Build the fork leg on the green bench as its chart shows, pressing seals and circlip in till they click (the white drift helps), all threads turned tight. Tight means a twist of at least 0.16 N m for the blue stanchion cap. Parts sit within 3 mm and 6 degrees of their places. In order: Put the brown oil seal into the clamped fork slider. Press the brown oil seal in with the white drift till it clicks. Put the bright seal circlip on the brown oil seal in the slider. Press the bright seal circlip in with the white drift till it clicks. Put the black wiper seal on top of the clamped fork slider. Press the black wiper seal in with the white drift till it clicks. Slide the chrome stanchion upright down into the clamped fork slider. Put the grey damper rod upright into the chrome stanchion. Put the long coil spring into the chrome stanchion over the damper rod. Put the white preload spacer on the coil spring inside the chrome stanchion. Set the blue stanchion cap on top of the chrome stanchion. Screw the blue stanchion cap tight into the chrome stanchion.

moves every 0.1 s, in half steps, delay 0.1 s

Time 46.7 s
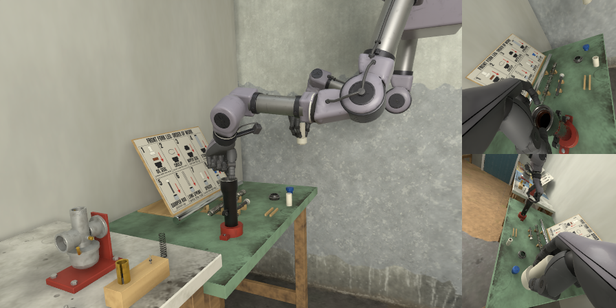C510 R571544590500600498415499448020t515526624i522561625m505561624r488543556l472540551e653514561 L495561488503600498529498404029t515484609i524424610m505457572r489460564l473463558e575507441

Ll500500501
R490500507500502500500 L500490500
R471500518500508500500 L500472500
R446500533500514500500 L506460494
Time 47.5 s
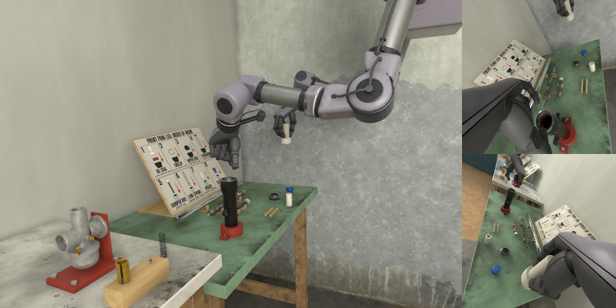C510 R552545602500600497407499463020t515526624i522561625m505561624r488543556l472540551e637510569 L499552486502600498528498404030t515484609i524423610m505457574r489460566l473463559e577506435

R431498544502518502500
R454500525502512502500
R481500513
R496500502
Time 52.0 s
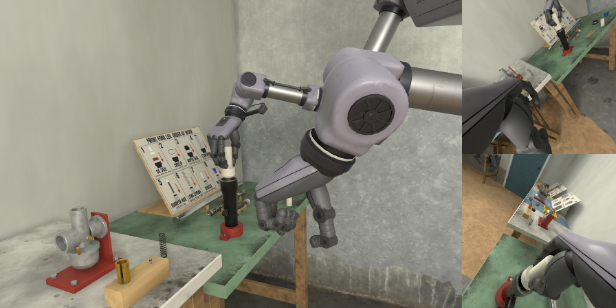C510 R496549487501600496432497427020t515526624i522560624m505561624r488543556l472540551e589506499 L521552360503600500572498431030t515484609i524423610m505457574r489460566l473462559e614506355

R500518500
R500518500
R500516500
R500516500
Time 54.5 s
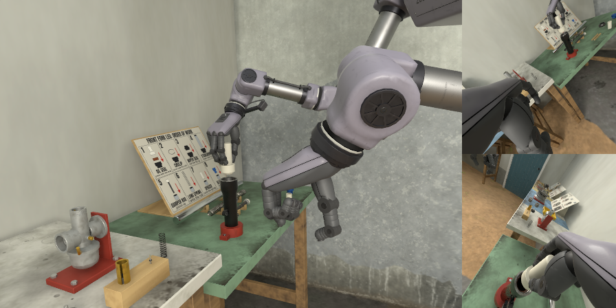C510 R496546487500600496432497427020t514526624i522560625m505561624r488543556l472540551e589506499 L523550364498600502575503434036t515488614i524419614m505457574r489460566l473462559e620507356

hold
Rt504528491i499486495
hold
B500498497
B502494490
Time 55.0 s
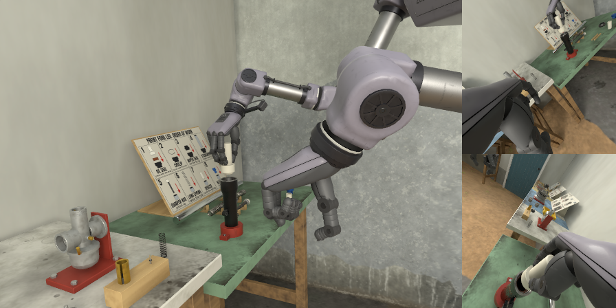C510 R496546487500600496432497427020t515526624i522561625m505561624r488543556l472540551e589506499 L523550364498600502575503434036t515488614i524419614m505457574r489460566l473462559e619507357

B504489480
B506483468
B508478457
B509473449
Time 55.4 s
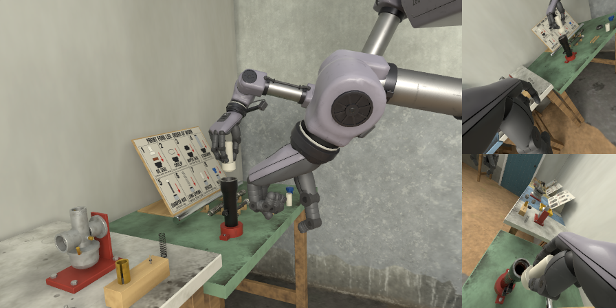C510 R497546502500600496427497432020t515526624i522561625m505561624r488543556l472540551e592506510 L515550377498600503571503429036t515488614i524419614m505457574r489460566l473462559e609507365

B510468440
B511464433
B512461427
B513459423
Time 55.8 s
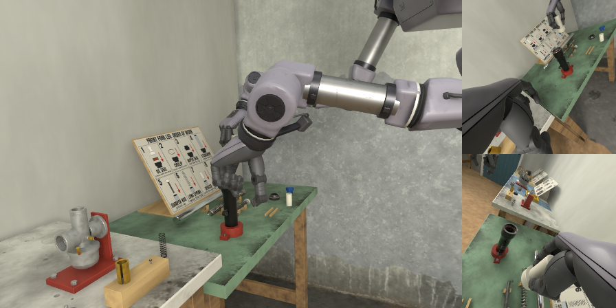C510 R507546546499600496414497449020t515526624i522561625m505561624r488543556l472540551e600506532 L499550421499600503554503416036t515488614i524419614m505457574r489460566l473462559e590507387

B513458421
B513457419
B513457420
R502500500 B513458422
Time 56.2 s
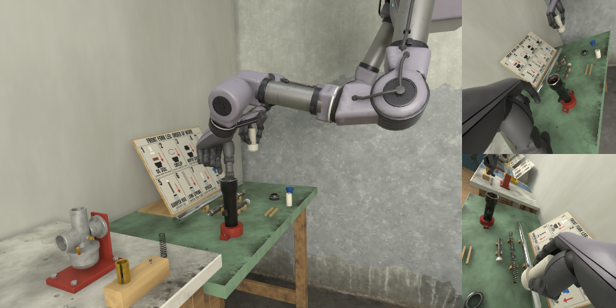C510 R526546587498600496405497468020t515526624i522561625m505561624r488543556l472540551e616506557 L492550467500600503536503407036t515488614i524419614m505457574r489460566l473462559e572507418

B513459424
B512462427
B511466435
B509470443
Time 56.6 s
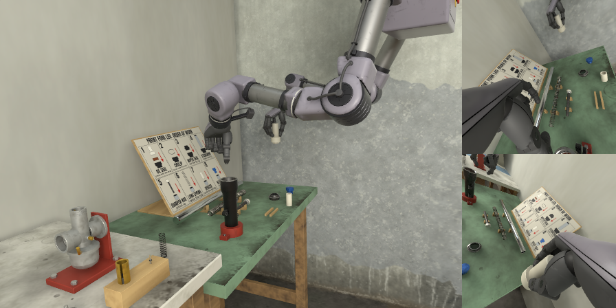C510 R554546626498600497401497489020t515526624i522561625m505561624r488543556l472540551e635506575 L495550515500600503515503401036t515488614i524419614m505457574r489460566l473462559e563507449

B508474450
Rt505527491 B507480461
B506485471
B504490482
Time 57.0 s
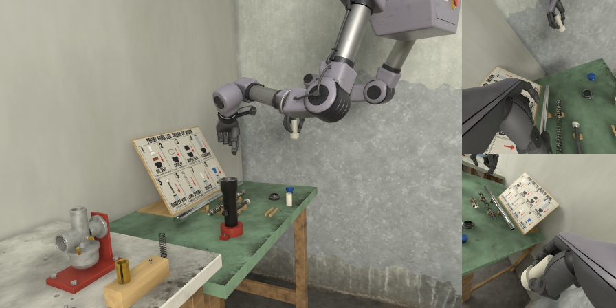C510 R576546645497600497400497503020t516526624i522561625m505561624r488543556l472540551e648506584 L502550544501600503501503400036t515488614i524419614m505457574r489460566l473462559e560507467

B501496493
hold
hold
hold
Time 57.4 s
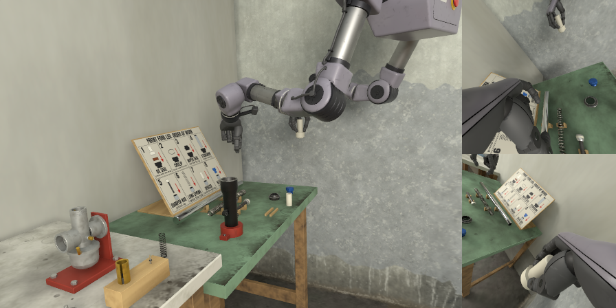C510 R580546647497600497400497505020t517526624i522561625m505561624r488543556l472540551e650506584 L504550548501600503499503400036t515488614i524419614m505457574r489460566l473462559e560507469

Rt502527491
hold
hold
L514516507500502500500
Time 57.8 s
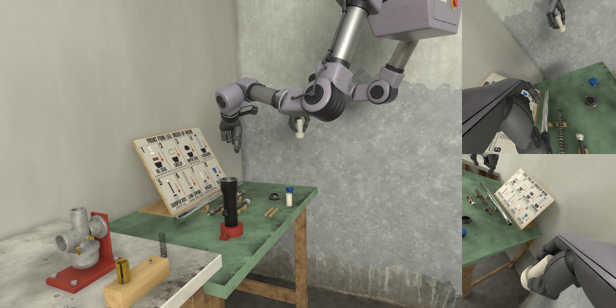C510 R580546648497600497400497505020t517526624i522561625m505561624r488543556l472540551e650506584 L504550548501600503499503400036t515488614i524419614m505457574r489460566l473462559e560507469

L529536516500506500500
L547556523498508500500
L553566527498510502500
L558574529498512502500
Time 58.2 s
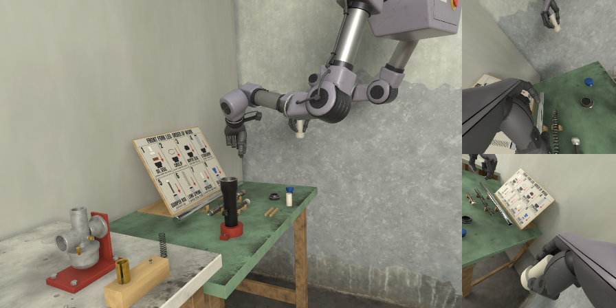C510 R580546648497600497400497505020t516526624i522561625m505561624r488543556l472540551e650506584 L510559551501600502494502400036t515488614i524419614m505457574r489460566l473462559e569511475

Rt501527491 L564578532498512500500
L564578532498512500500
L564578532500512502500
L562576532500510502500
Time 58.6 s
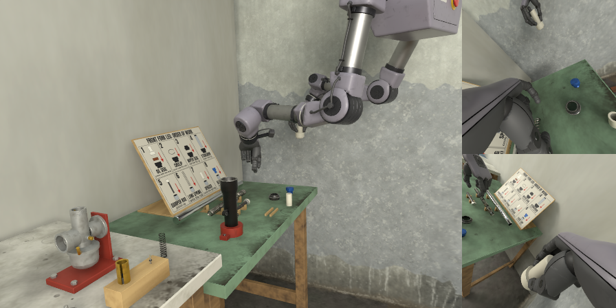C510 R580546648497600497400497505020t515526624i522560625m505561624r488543556l472540551e650506584 L524575558501600501485501401036t515488614i524419614m505457574r489460566l473462559e580513485

L558572529498510500500
L549562525498510500500
L539548520500508502500
L522526509
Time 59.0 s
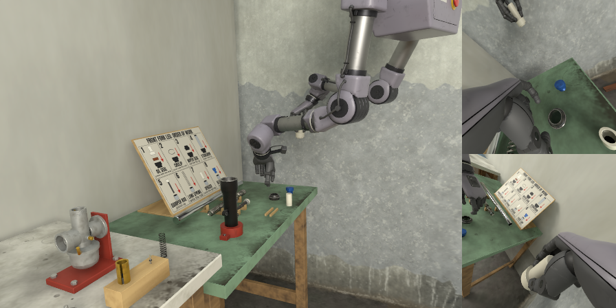C510 R580546648497600497400497505020t515526624i522560625m505561624r488543556l472540551e650506584 L535589564500600500478500402036t515488614i524419614m505457574r489460566l473462559e585513493

L508508502
hold
hold
hold
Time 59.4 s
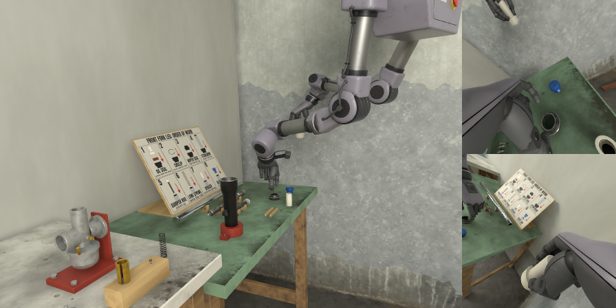C510 R580546648497600497400497505020t515526624i522560625m505561624r488543556l472540551e650506584 L537592564500600500477500403036t515488614i524419614m505457574r489460566l473462559e586513494

hold
hold
L498498498
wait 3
L500516500
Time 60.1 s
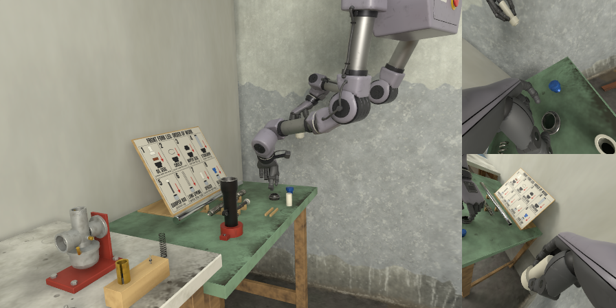C510 R580546648497600497400497505020t515526624i522560625m505561624r488543556l472540551e650506584 L537591564500600500477500403036t515488614i524419614m505457574r489460566l473462559e586513493

L500532500
L500540500
L498540502498500500500
L500534500
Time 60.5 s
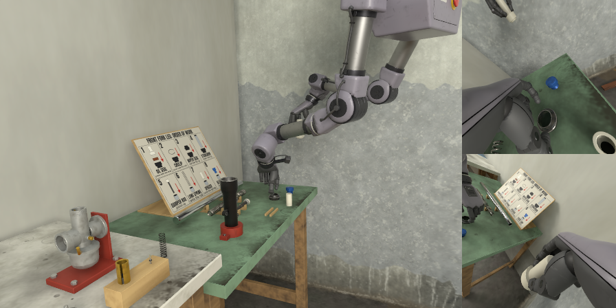C510 R580546648497600497400497505020t515526624i522560625m505561624r488543556l472540551e650506584 L537598564500600500477500403036t515488614i524419614m505457574r489460566l473462559e583513496

L500526500
L500514498
hold
hold
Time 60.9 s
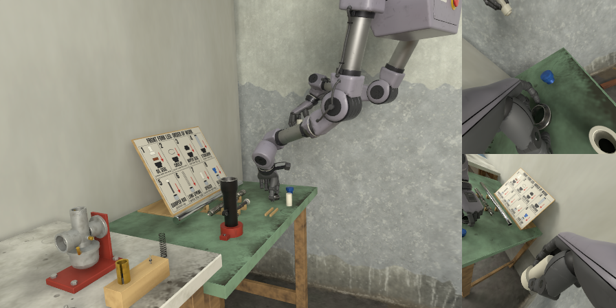C510 R580546648497600497400497505020t515526624i522560625m505561624r488543556l472540551e650506584 L537602564500600500477500403036t515488613i524419614m505457574r489460566l473462559e581512497

Lt500496495i500503495
L500502500t500495495i500505495
L500502500t500495496
Lt500496498i499505499
Lt500496500i499505500
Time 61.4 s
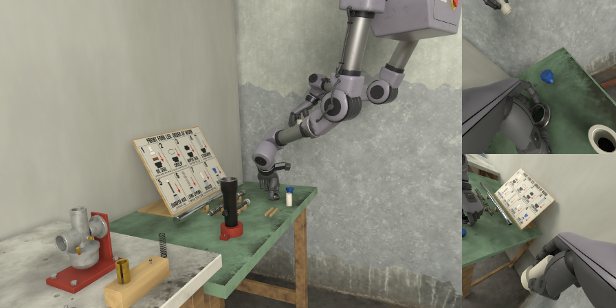C510 R580546648497600497400497505020t515526624i522560625m505561624r488543556l472540551e650506584 L537603564500600499477499403028t515483609i524424609m505457574r489460566l473462559e581512498

Lt500493500
Lt500497500i500501500
Lt500497499i500501499m500500498r500500498l500500498
L500490500i500502499m500500497r500500497
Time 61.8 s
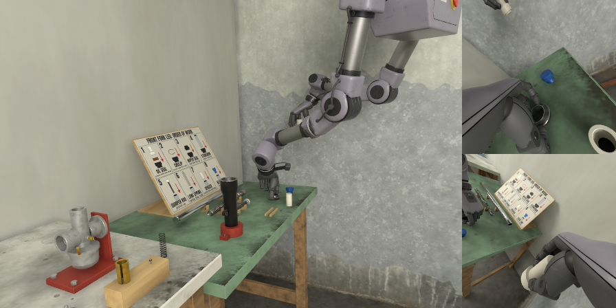C510 R580546648497600497400497505020t515526624i522560625m505561624r488543556l472540551e650506584 L537603564500600499477499403023t515479609i523427610m505457574r489460566l473462559e581512498

L500476500m500500497l500500497
L496456500500498500500m500500497r500500497
Rt503527491m500488494 L488436499500496500500t501498500i500502500m500500497r500499498l500499498
L480420499500492500500r500499498
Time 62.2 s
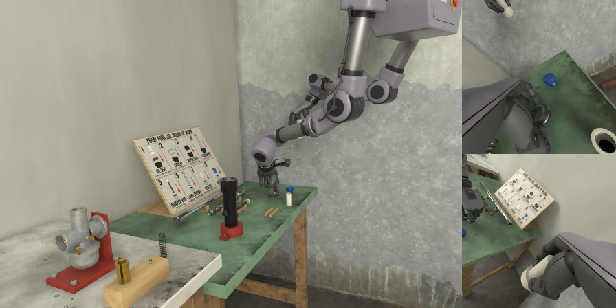C510 R580546648497600497400497505020t515526624i522560625m505561624r488543556l472540551e650506584 L536596564500600500478500402022t515479608i523428609m505456570r489460562l473462556e584513494

L474410499500490500500
L472404498500490500500t500498500
L470404498500488498500i500502500
L470404498500488498500
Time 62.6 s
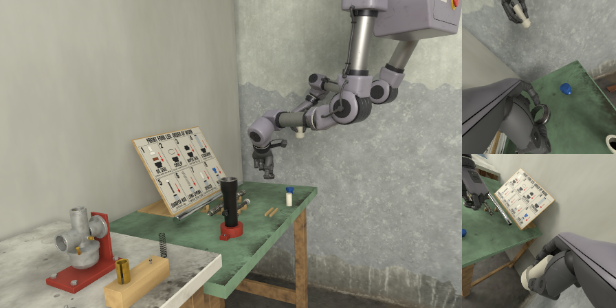C510 R580546648497600497400497505020t515526624i522560625m505561624r488543556l472540551e650506584 L531576564500600500485500401021t516478608i523428609m505457568r488459561l473462555e585514490

L472408498500490500500t500498500
L476416499500490500500i500502499
L478432499500492500500
L486454499t500498499
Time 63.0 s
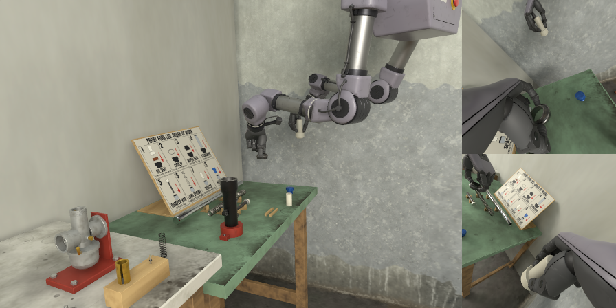C510 R580546648497600497400497505020t515526624i522560625m505561624r488543556l472540551e650506584 L525558563500600500493500400020t515477608i523429609m505457568r488459561l473462555e582514488

L494480500500498500500
hold
hold
hold
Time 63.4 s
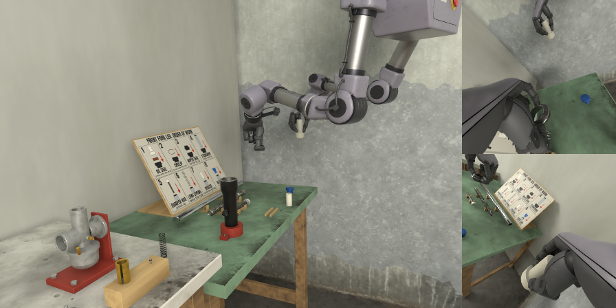C510 R580546648497600497400497505020t515526624i522560625m505561624r488543556l472540551e650506584 L524554563500600500495500400019t515477608i523429609m505457568r488459561l473462555e582513488

hold
B500501501
B499507509
B496519525
B493532543
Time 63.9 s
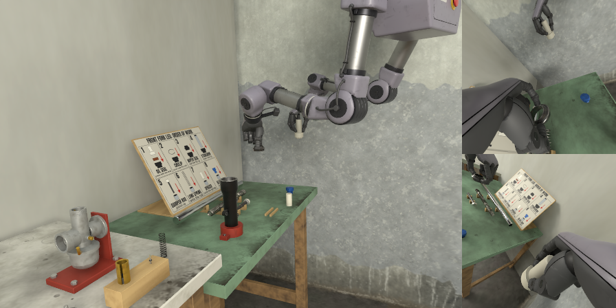C510 R575546644498600497400498502020t515526624i522560625m505561624r488543556l472540551e646506582 L522554558500600500498500400019t515477608i523429609m505457568r488459561l473462555e581513484

B490543557
B489549564
B489551567
B489549566
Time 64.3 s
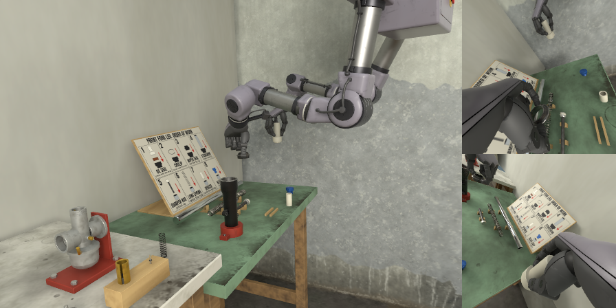C510 R541546613498600497401498484020t515526624i522560625m505561624r488543556l472540551e622506565 L504554519500600500516500401019t515477608i523429609m505457568r488459561l473462555e576513457

B490543558
B493532543
B496520527
hold
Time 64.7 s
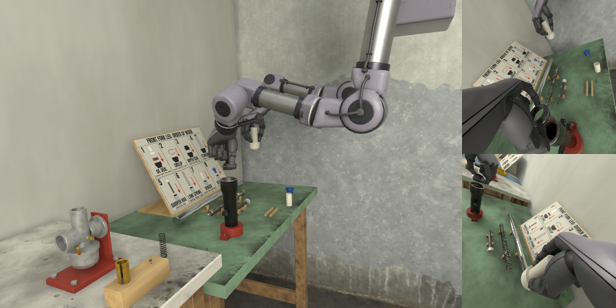C510 R519546585499600496404498471020t515526624i522560625m505561624r488543556l472540551e606506550 L496554487500600500529500404019t515477608i523429609m505457568r488459561l473462555e575513436

hold
hold
hold
hold
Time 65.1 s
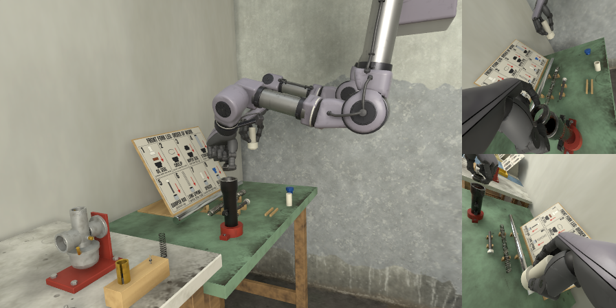C510 R520546586498600496404497471020t515526624i522560625m505561624r488543556l472540551e607506550 L496554488500600500529500404019t515477608i523429609m505457568r488459561l473462555e575513437

hold
hold
L496506498
L492510496
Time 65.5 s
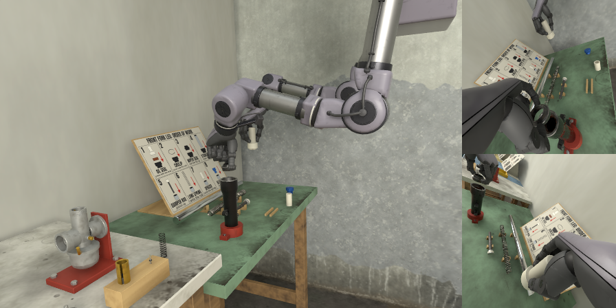C510 R519546586498600496404497471020t515526624i522560625m505561624r488543556l472540551e607506550 L496554487500600500529500404019t515477608i523429609m505457568r488459561l473462555e575513437

hold
L498502498
hold
hold
hold
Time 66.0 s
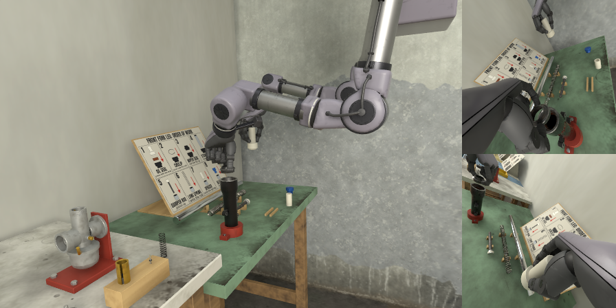C510 R519546586498600496404497471020t515526624i522560625m505561624r488543556l472540551e607506550 L495555487500600500529500404019t515477608i523429609m505457568r488459561l473462555e574513436

hold
L502500502
L502500504
hold
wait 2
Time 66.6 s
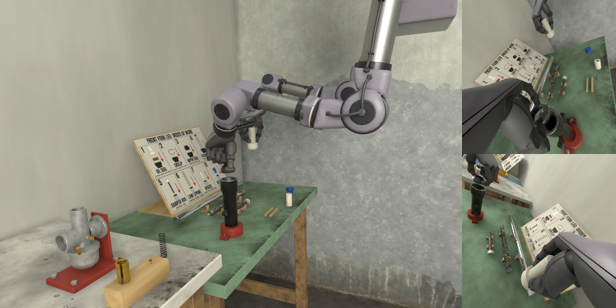C510 R519546586498600496404497471020t515526624i522560625m505561624r488543556l472540551e607506550 L495555487500600500529500404019t515477608i523429609m505457568r488459561l473462555e575513436

L500506500498500508500
L500514500495500516500
L502518500495500520500
L500518500497500518500
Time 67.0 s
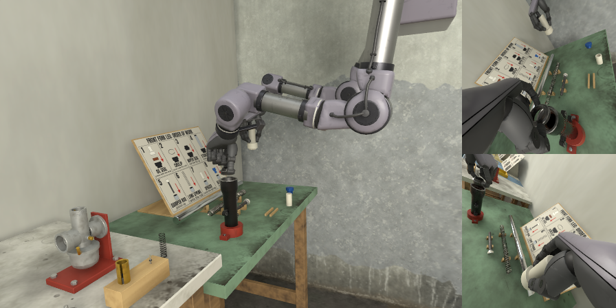C510 R519546586498600496404497471020t515526624i522560625m505561624r488543556l472540551e607506550 L495558487491600497529500404019t515477608i523429609m505457568r488459561l473462555e579514438

L500514498497500510500
L500510500t500498500
L502504502
L504504502502500496500
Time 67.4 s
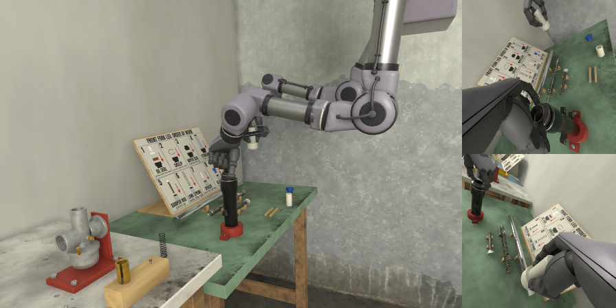C510 R519546586498600496404497471020t515526624i522560625m505561624r488543556l472540551e607506550 L495560487486599496529500404021t515478608i523428609m505457568r488459561l473462555e581514439

L502506500505500484500
L498508498507500476500
Ri499485494m500487493 L496504500505500482500
L500502500502500492500
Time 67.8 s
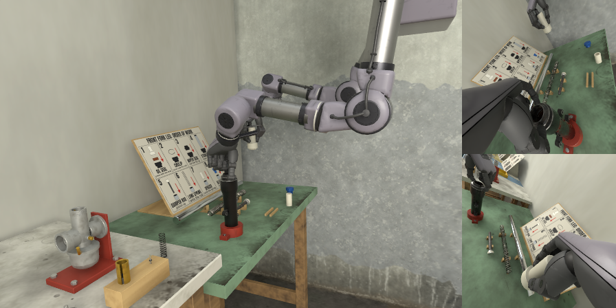C510 R519546586498600496404497471020t515526624i522560625m505561624r488543556l472540551e607506550 L495561487498600500529500404022t514479609i523427610m505457568r488459561l473462555e576513436

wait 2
Lt501497499i500504499
Lt500499500i500502500
Lt500499500i500501500
Lt500499500i500499500
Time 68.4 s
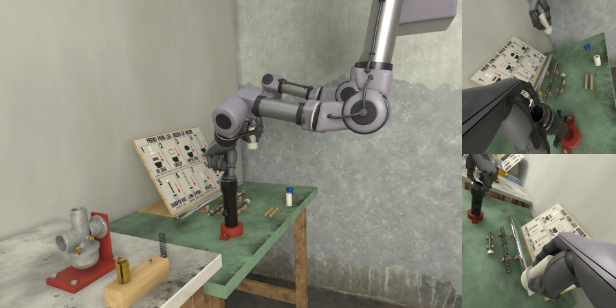C510 R519546586498600496404497471020t515526624i522560625m505560624r488543556l472540551e607506550 L495561487499600500529501404025t514480609i523426610m505457568r488459561l473462555e575513436

Lt501500500
Lt500501500i500499500
Lt500503500i500497501
Lt500508504i500493506m500500502r500500502l500500501
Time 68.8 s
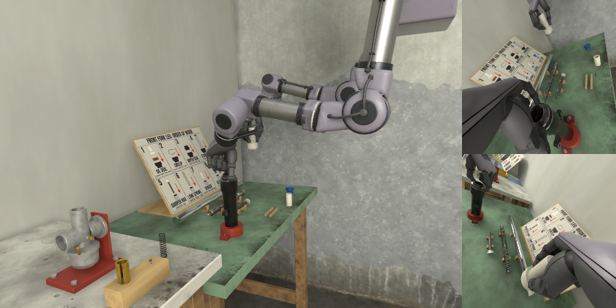C510 R519546586498600496404497471020t515526624i522560625m505560624r488543556l472540551e607506550 L495561487499600500529501404027t514481608i524423610m505457568r488459561l473462555e575513436

Lt501509504m500500504r500501503l500501503
Lt501509504i500498502m500500504r500501504
R504500498 L500498498t501503501i500502498m500500503r500501503l500501503
R518498493 L500478500t501499500m500500502r500500502
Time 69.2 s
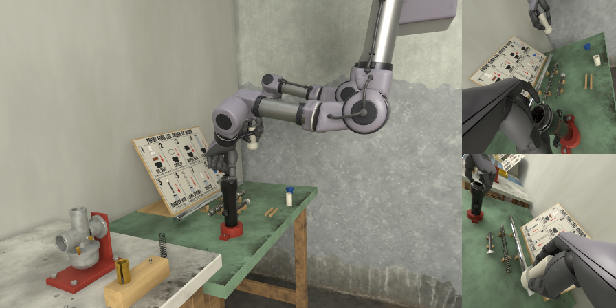C510 R520546586498600496404497471020t515526624i522560625m505560624r488543556l472540551e607506550 L495561487499600500529500404037t515490612i524419614m505457572r489460564l473463558e575513436

R537496488 L506456498t500497499l500500501
R559494479 L528444494506500504500m500500501r500500501
R574494474 L549442489510502507500
R586494469 L557450487510502507500
